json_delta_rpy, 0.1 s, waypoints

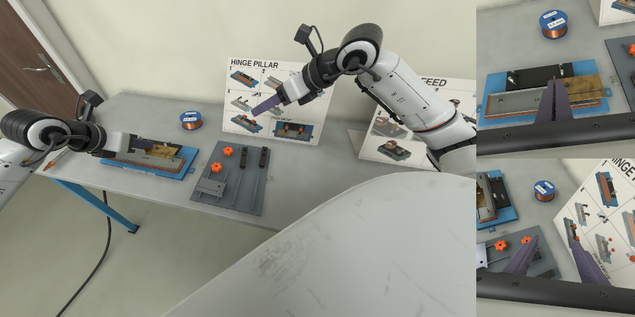R 486 -346 1064, 68 18 -71, 26 -97 0, 68. L 625 15 966, 48 -47 -74, -70 -71 0, 2. Base. Head -31 48. Camera 137 -41 1327, 57 -35 -74, -52 -85 0

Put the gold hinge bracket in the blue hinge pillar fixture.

{"right": {"position": {"x": 0.0, "y": 0.2, "z": -0.1}, "rotation": {"roll": 0.1, "pitch": 0.3, "yaw": 0.1}}, "left": {"position": {"x": 47.5, "y": 50.2, "z": -0.1}, "rotation": {"roll": -0.1, "pitch": -0.3, "yaw": -0.3}, "grip": 0.00}, "head": {"pan": 0.2, "tilt": -0.1}}
